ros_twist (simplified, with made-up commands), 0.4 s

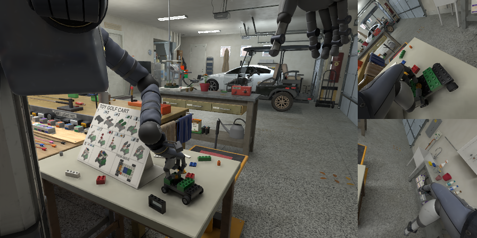R 442 -315 485, 0 0 -100, 100 0 0, 96, tips 15 -12 123, 21 106 124, 4 106 125, -13 107 122, -28 104 102. L 352 41 57, 0 -1 -100, -90 -44 0, 9, tips 18 -30 106, 18 -62 108, 7 -45 63, -10 -43 57, -22 -41 51. Base. Camera 83 -595 458, 39 89 -25, 92 -40 1

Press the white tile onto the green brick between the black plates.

right_twist: {linear: {x: 0.000, y: 0.000, z: 0.000}, angular: {x: 0.00, y: 0.00, z: 0.00}}
right_gripper: {position: 0.096}
right_thumb: {thumb_x: 0.000, thumb_y: 0.000, thumb_z: 0.000}
right_index: {index_x: 0.000, index_y: 0.000, index_z: 0.000}
right_middle: {middle_x: 0.000, middle_y: 0.000, middle_z: 0.000}
right_ring: {ring_x: 0.000, ring_y: 0.000, ring_z: 0.000}
right_little: {little_x: 0.000, little_y: 0.000, little_z: 0.000}
left_twist: {linear: {x: 0.000, y: 0.000, z: 0.000}, angular: {x: 0.00, y: 0.00, z: 0.00}}
left_gripper: {position: 0.015}
left_thumb: {thumb_x: -0.003, thumb_y: 0.006, thumb_z: 0.000}
left_index: {index_x: -0.003, index_y: -0.009, index_z: 0.000}
left_middle: {middle_x: 0.000, middle_y: 0.004, middle_z: 0.023}
left_ring: {ring_x: 0.001, ring_y: 0.003, ring_z: 0.012}
left_little: {little_x: 0.000, little_y: 0.002, little_z: 0.010}
cmd_vel: {linear: {x: 0.000, y: 0.000}, angular: {z: 0.000}}
